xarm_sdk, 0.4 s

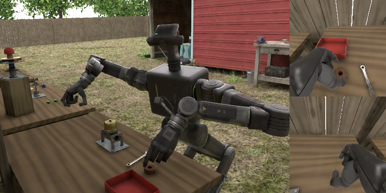R 479 -262 997, 27 37 -89, 81 -59 0, 24, tips 17 20 106, 16 74 107, 6 43 74, -10 40 66, -21 40 59. L 489 230 913, 17 -44 -88, -94 -34 0, 35, tips 15 -12 124, 15 -81 125, 7 -43 72, -10 -41 62, -22 -40 56. Base. Camera 1068 800 1378, -68 -68 -28, -70 71 -4
right.set_servo_cartesian([478.8, -262.0, 997.0, -180.0, -27.0, 54.2])
right.set_gripper_position(213)
right.move_thumb(16.8, 19.8, 106.2)
right.move_index(16.5, 74.3, 107.1)
right.move_middle(6.2, 43.4, 74.4)
right.move_ring(-10.1, 40.4, 65.9)
right.move_little(-21.4, 39.5, 59.1)
left.set_servo_cartesian([488.8, 229.8, 913.3, -179.8, -28.3, -70.0])
left.set_gripper_position(313)
left.move_thumb(14.7, -11.8, 124.3)
left.move_index(15.0, -81.1, 125.3)
left.move_middle(6.6, -43.1, 72.4)
left.move_ring(-9.6, -41.4, 61.9)
left.move_little(-21.6, -39.7, 55.6)
base.move(0.0, 0.0, 0.0)

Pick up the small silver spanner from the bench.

right.set_servo_cartesian([480.5, -265.1, 998.0, -179.9, -28.0, 54.6])
right.set_gripper_position(215)
right.move_thumb(16.5, 20.3, 106.7)
right.move_middle(6.2, 43.2, 74.0)
right.move_ring(-10.1, 40.4, 66.1)
right.move_little(-21.7, 39.6, 58.2)
left.set_servo_cartesian([489.9, 231.0, 916.8, -179.9, -28.3, -70.0])
left.set_gripper_position(312)
left.move_thumb(15.0, -11.6, 124.3)
left.move_index(15.0, -81.3, 125.3)
left.move_middle(6.6, -43.8, 73.7)
left.move_ring(-9.6, -41.2, 64.5)
left.move_little(-21.7, -39.7, 59.1)
